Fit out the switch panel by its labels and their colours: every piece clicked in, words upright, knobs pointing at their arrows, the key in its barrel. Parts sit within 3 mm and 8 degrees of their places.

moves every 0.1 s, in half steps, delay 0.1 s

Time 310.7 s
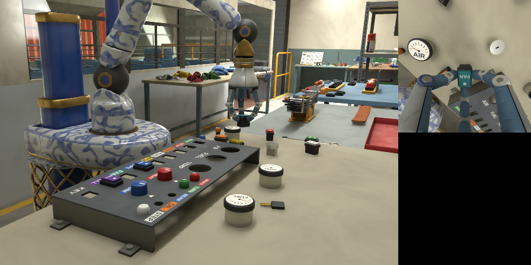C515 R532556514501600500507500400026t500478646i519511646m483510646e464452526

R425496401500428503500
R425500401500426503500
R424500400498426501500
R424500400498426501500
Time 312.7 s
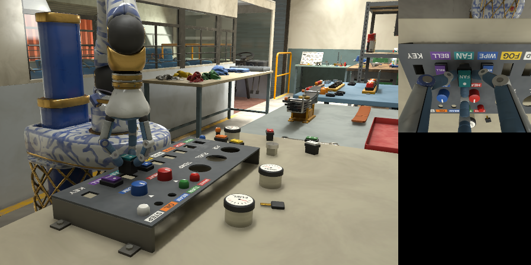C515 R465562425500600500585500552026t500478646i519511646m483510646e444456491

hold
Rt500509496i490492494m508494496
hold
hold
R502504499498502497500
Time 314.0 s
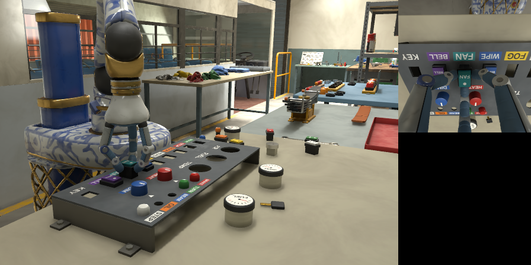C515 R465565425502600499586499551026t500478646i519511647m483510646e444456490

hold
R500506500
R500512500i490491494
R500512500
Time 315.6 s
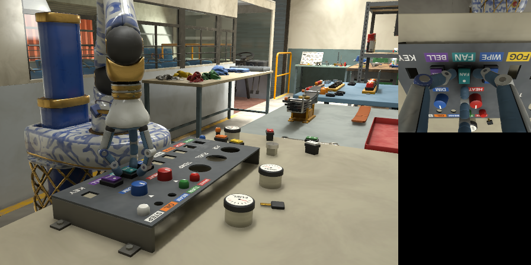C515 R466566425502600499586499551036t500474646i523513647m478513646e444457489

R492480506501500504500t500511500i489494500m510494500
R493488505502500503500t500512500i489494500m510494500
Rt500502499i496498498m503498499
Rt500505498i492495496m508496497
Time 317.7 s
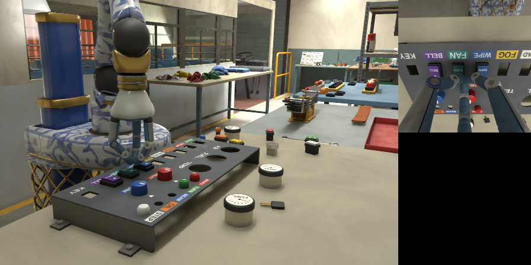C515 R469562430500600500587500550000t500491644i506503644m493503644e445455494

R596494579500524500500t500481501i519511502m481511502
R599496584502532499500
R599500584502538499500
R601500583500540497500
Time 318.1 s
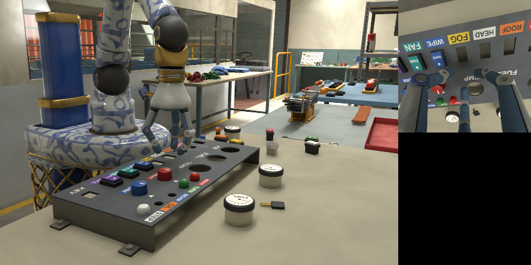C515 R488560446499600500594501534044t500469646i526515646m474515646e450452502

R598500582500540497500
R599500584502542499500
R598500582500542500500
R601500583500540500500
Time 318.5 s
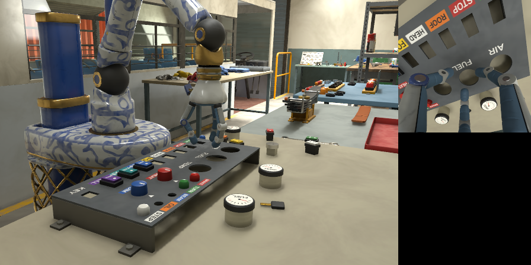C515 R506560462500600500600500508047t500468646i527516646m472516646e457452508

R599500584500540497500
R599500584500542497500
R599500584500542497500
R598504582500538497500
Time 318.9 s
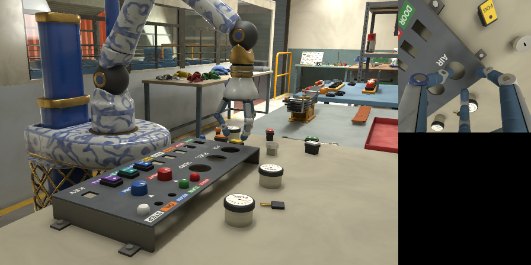C515 R530560482499600500597501474047t500468646i527516646m472516646e468456513

R597510581500534497500
R587518573502526499500
R571526558500518497500
R544532538500510497500
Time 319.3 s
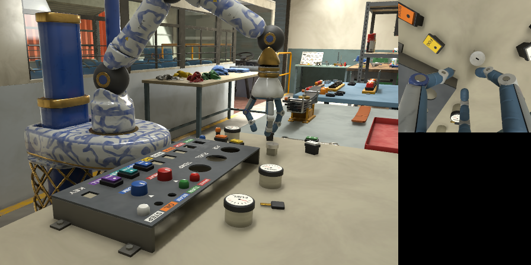C515 R550562499499600500587501452047t500468646i527516646m472516646e481463518

R520534518
R505524504
hold
R500500500500502500500
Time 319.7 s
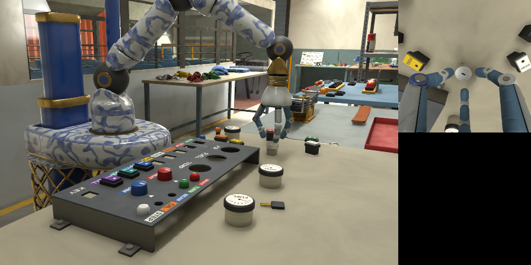C515 R557569505500600500585500448047t500468646i527516646m472516646e486467520

hold
R500500500500500500500
hold
hold
R496506501
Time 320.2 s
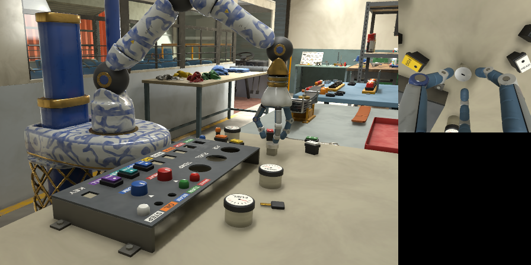C515 R557569505500600500585500447047t500468646i527516646m472516646e487467520

R493514500
R494520499
R497524500t500501500i498499500m502499500
R500520500t500504500i496498500m504498500
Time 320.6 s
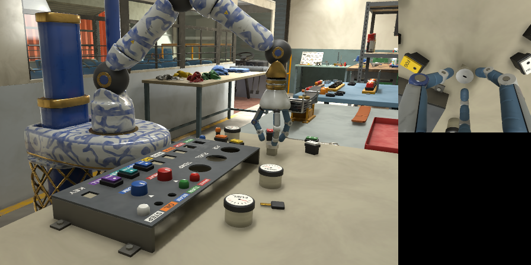C515 R556572505500600500585500447047t500468646i527516646m472516646e487467520

R500512500
R500506500t500504500i496498500m504498500
Rt500504500i496498500m504498500
Ri496498500m504498500
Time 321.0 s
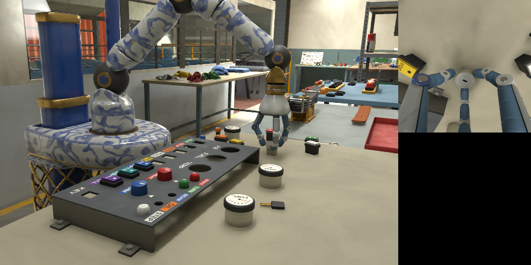C515 R556575505500600500585500447039t500472646i524514646m476514646e488469519

Rt500504501i501500500m499500500
R500498500t500501500i498499499m502499499
Rt500503498i493496497m507496497
R500494500t500506497i489493495m511493495
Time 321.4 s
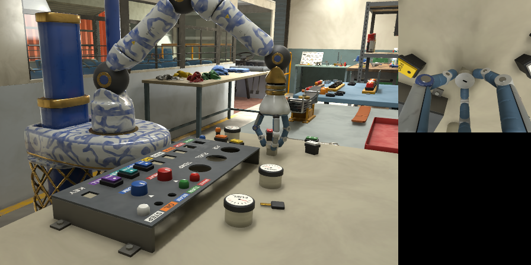C515 R556575505500600500585500447036t500475647i523513647m477513647e488469519

R500482500t500507497i489494495m511494495
R499468498m510495496
R490444490i490495496
R477424477t500507497
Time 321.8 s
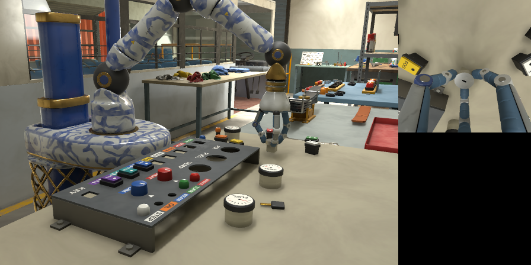C515 R556571505500600500585500447033t500475646i521512646m479512646e487467520

R455422458
R437434439
R421454424
R412472415501498502500
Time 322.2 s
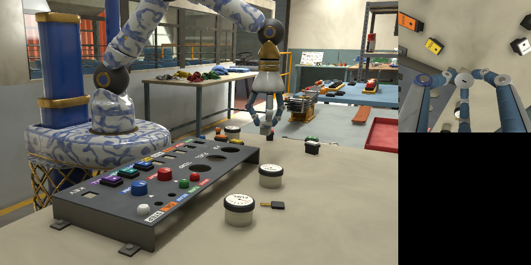C515 R547556496501600500585500447033t500475646i521512646m479512646e476459518

R409486410
R410496412500498503500
R407500411
R407500411498498501500
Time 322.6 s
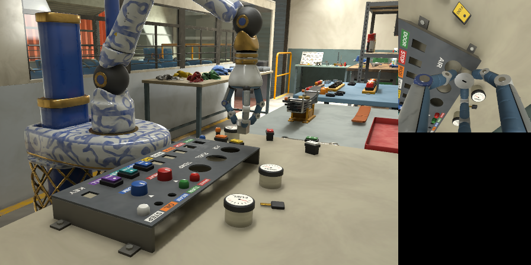C515 R528552478500600500586500448033t500475646i521512646m479512646e464454514

R409498410
R411498413
R410500412501498502500
R409500410
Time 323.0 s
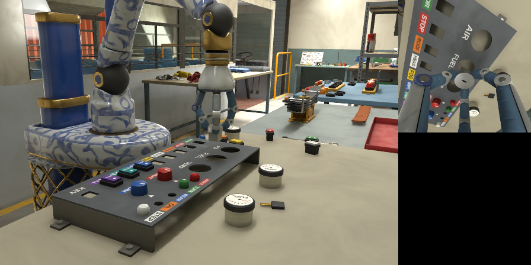C515 R511552461500600500586500449033t500475646i521512646m479512646e457452509

R410498412
R409498413498498501500
R409500413
R410500412
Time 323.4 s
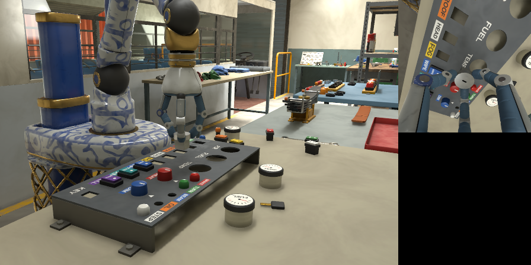C515 R489552439500600501587500451033t500475646i521512646m479512646e453453502

R410498412
R411500413498498501500
R410504412
R411510413
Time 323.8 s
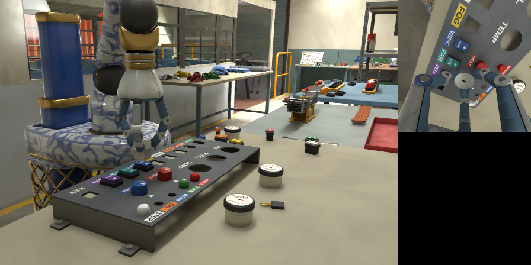C515 R470552420500600500587500451033t500475646i521512646m479512646e450457492

R422518425
R437528439
R461534462
R483536483
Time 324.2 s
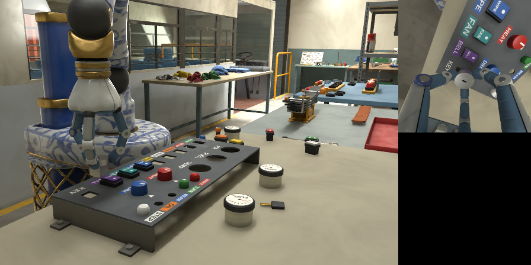C515 R453556404500600500588500452033t500475646i521512646m479512646e446464480

R498522497
hold
hold
R500498500
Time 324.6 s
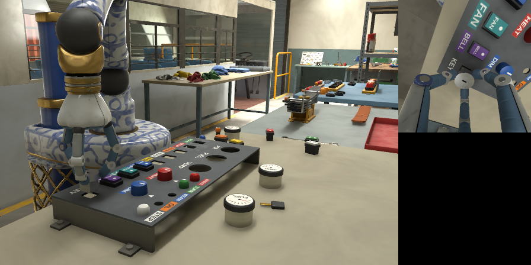C515 R451561402500600500588500452033t500475646i521512646m479512646e446466477

hold
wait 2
R500504500
R502508499
R502510499
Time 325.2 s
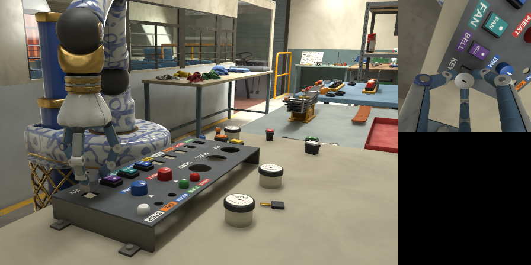C515 R451561401500600500588500452033t500475646i521512646m479512646e446466477

R500510500
R500510500
R500510500
hold
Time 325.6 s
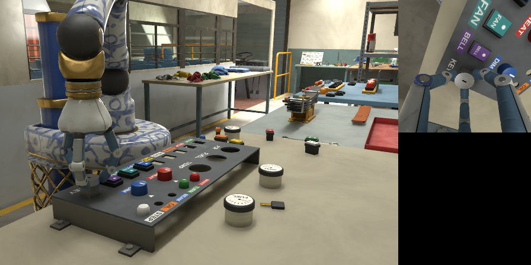C515 R451564401500600500588500452033t500475646i521512646m479512646e446467476

hold
hold
R500508500
R500516500
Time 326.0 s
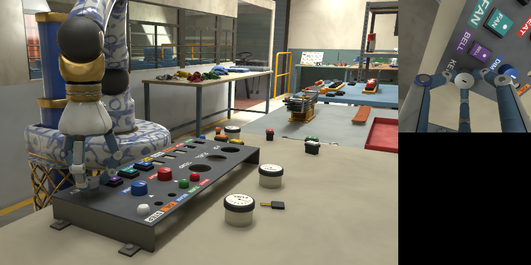C515 R451565401500600500588500452033t500475646i521512646m479512646e446467475

R502516499
R502512499t500506498i493496498m507496498
Rt500502499i498499499m502499499
R501502502t500499500i500501500m499500500
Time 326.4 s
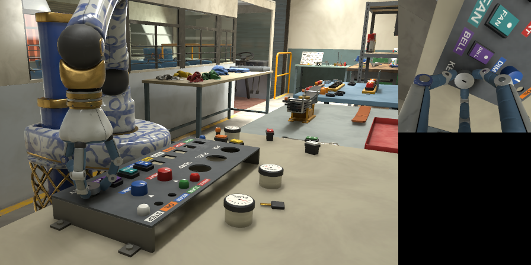C515 R451568401500600500587500452033t500475646i521512646m479512646e446468474

Rt500499500i501501500m499501500
Rt500498500i501501500m499501500
Rt500498500i502501500m498501500
Rt500498500i502501500
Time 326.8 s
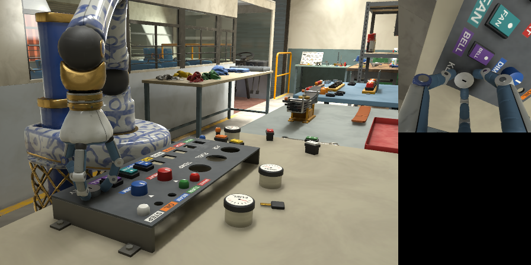C515 R451568401500600500588500452037t500473646i522513646m477513646e446468474

Ri503501500m498501500
Rt500498500i503501500m498502500
Ri502501500
R500498500i502501500m498501500
R500490500
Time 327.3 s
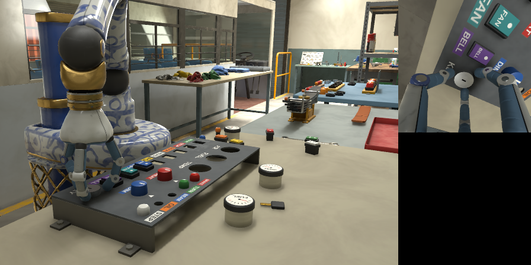C515 R451568401500600500588500452044t500470646i526515646m474515646e446468474

R500482500t500501501i498499501m502499501
R498480501t500507501i493496501m507496501
R498482501t500511500i490494500m510494500
R500490500t500512500i488494500m511493500
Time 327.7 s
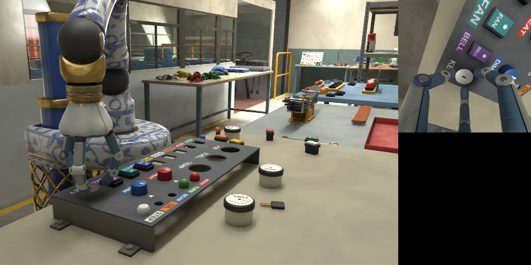C515 R451565401500600500588500452036t500474647i523513647m477513647e446467475

R500496500t500502499i496498498m504498498
Rt500505498i492495496m508495496
Rt500504500i497498500m503499500
Rt500503500i497498500m503498500
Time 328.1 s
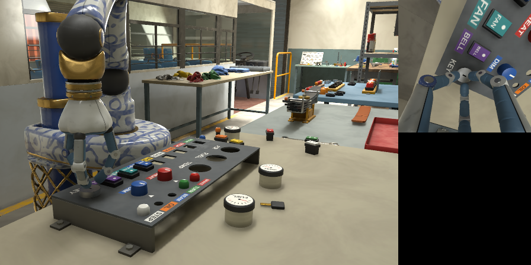C515 R451564401500600500588500452016t500482645i513507645m487508645e446467476

R500502500t500504499i495497498m505497498
Rt500499500i501501500m499501500
R500504500t500502499i498499499m502499499
R500512500t500499501i503502502m498502502
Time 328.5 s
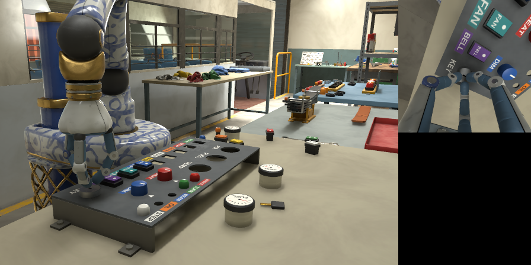C515 R451564401500600500588500452011t500485645i511506645m489506645e446467476

R500520500t500501500i499500500m501500500
R500526500t500503499i495497498m505497498
R500534500t500506497i491495495m509495495
R502536499
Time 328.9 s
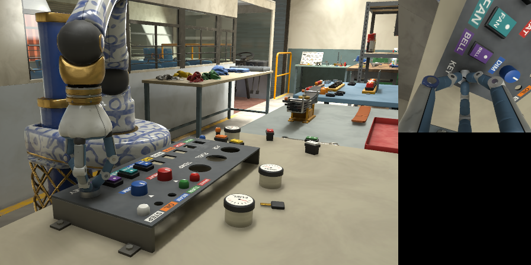C515 R451566402500600499587500452006t500487644i509505644m491506644e446468475

Ri496497498m504497498
Rt500502501
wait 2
R508530494
R508532494
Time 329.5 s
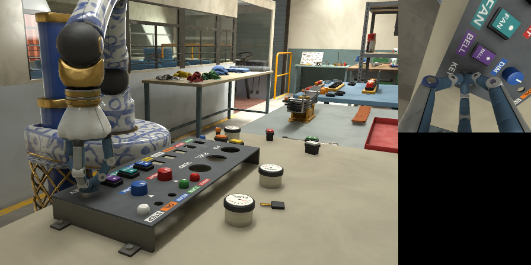C515 R450567402499600500587501451001t500489642i506503642m494504642e446468474

hold
hold
R512500499
R521470505i497499499
R545460529499496498500t500498501i502502501m498502501
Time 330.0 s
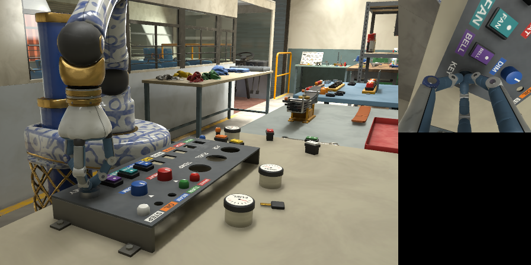C515 R451566402499600500587501451001t500489643i506503642m493503642e446468475

R565464554499490498500t500488502i512508503m488507503
R588482565500484500500t500482503i518511504m482511504
R599494574502476499500t500485502i516510503m484510503
R606500579502468499500
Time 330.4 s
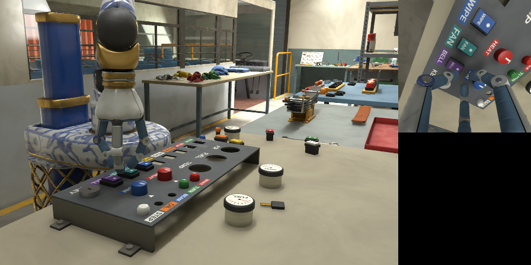C515 R467560413500600500591500460029t500476646i519511646m481511646e450462484

R604500581500462500500e531484544
R606500579500458500500
R606500579502454499500
R603500579502454499500
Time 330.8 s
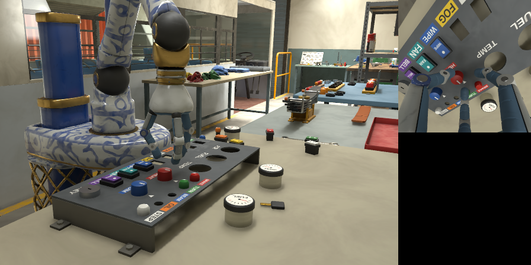C515 R487560429500600499599500483043t500471646i525515647m474515647e456458494

R606500579503452500500
R606500579500452500500
R605500578500454500500
R602500577502454499500
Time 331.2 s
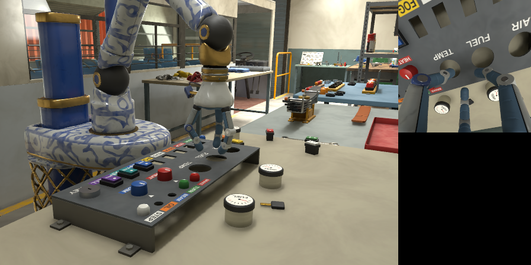C515 R512560448500600499597501523043t500471646i526515647m474515647e461457499

R603502579502454499500
R604500581500454500500
R607500581500452500500
R605500578502452499500
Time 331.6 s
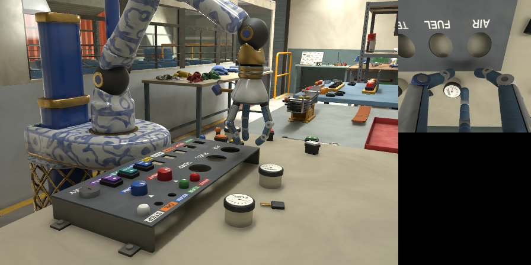C515 R531560463499600500586501551043t500471646i526515647m474515647e470460502

R602500577502454499500
R603500579500456497500
R604500581499458498500
R606502579500462500500
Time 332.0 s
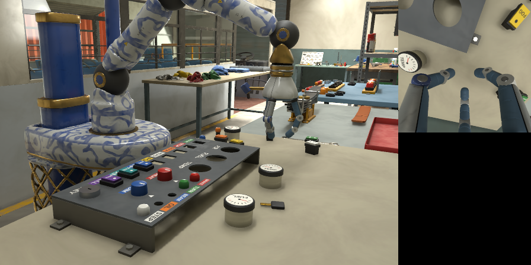C515 R556560482499600500560500580043t500471646i526515647m474515647e482468504

R603504579502468499500
R591514570500478497500
R576522559499484498500
R548532537499492498500
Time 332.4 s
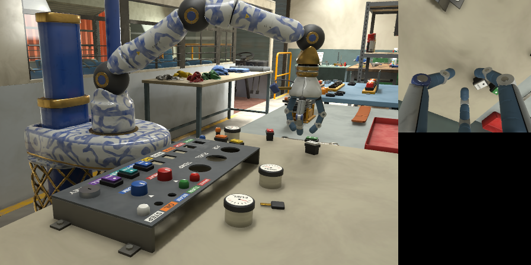C515 R575561497499600500543500590043t500471646i526515647m474515647e497482509

R523536515500496497500
R507522503
hold
hold
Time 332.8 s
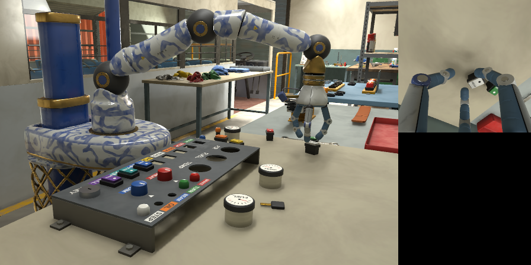C515 R582567502500600500539500592043t500471646i526515647m474515647e502490512

hold
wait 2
B500503500
B501513500
B502524500
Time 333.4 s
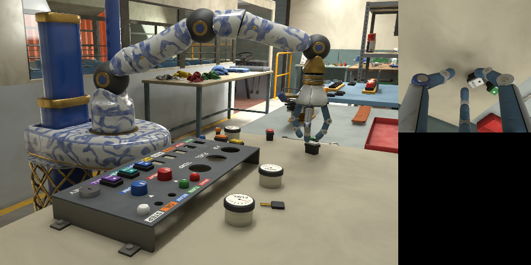C515 R582567502500600500539500592043t500471646i526515647m474515647e502489512

B502528499
B501523499
hold
hold
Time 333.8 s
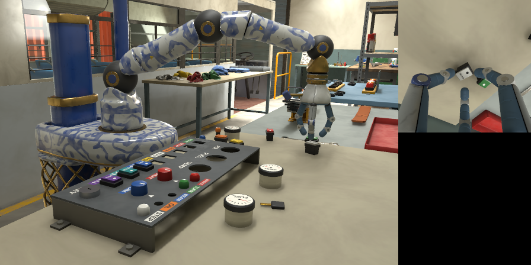C515 R587567511500600500539500592043t500471646i526515647m474515647e508489520

hold
hold
hold
hold
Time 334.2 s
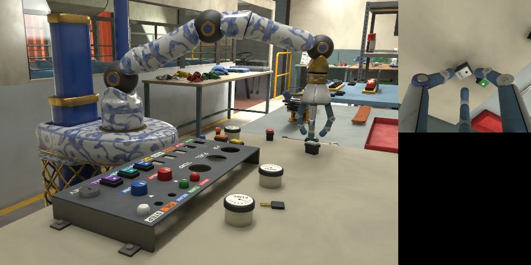C515 R587567511500600500539500592043t500471646i526515647m474515647e508489521

hold
R500510503
R500522503500498500500
R501532502
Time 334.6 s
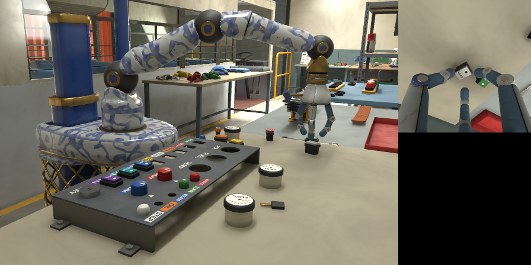C515 R587567511500600500539500592043t500471646i526515647m474515647e508489521

R500534500t500502500i497498500m503498500
R500528500t500505500i496497500m505497500
R500518500i496497500
Rt500505500i495497500m505497500
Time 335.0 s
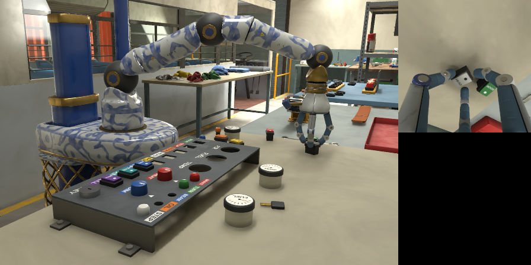C515 R587575511500600500539500592038t500473646i523514647m477514647e509492520

R500502500t500505500i495498500m505497500
Rt500505500i495498500m505497500
Rt500501500i499499500m502499500
R500498500t500504498i495497497m506496497
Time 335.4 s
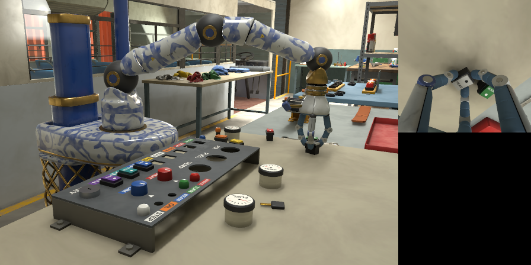C515 R587576511500600500539500592029t500477647i519511647m480512648e509492520

R499486498t500507497i491495496m510493495
R496468498t500509496i488494494m512492493
R487446495500508500500t500509496i489494495
R475434489500518500500m511493494
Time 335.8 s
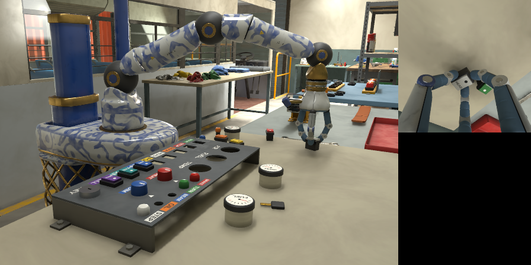C515 R587571511500600500539500592026t500478646i518510646m482511647e508490520

R451438476500534500500
R427452464500550500500
R409472455500568500500
R397488448501580502500
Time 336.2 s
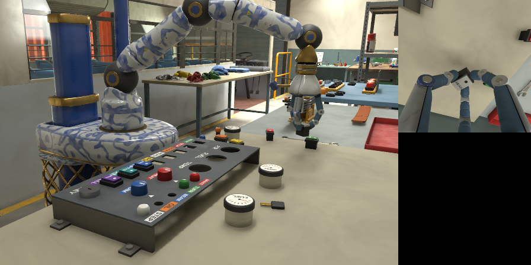C515 R575560505501600500564500576026t500478646i518510646m482511646e499477520

R390496446501588502500
R387498445500592500500
R387498445500594500500
R390500446501592502500i490495496m510492495
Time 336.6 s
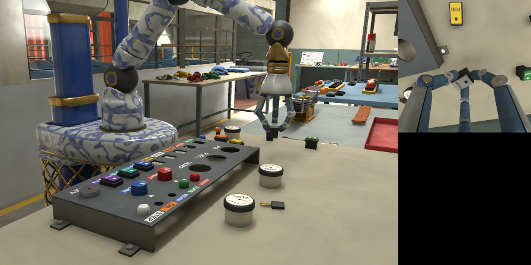C515 R551559494501600500598499520026t500478646i518510646m482511646e484463520

R392500445501592502500
R392500445501592502500
R390500446501592502500
R389500444501594502500
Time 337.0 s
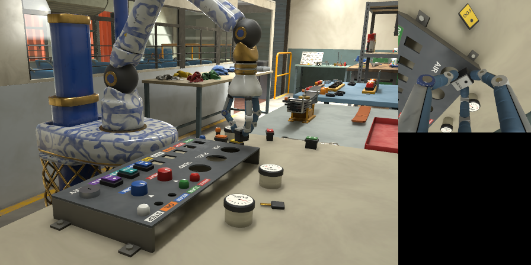C515 R531559483501600500592499461026t500478646i517510646m481511646e471455521

R391498447500592500500
R391498447498590501500
R390500446500582503500
R393500446501570502500
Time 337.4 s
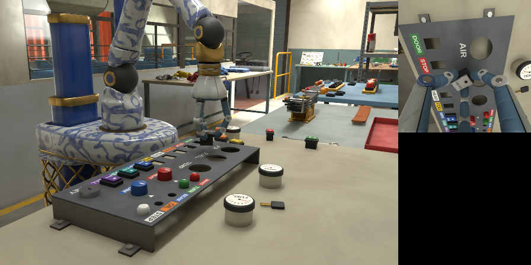C515 R507559472501600500546499411026t500478646i517510646m481511646e462451522

R405502453501554502500i491494496
R423504461500536503500
R450512474498520501500
R472518485498508501500
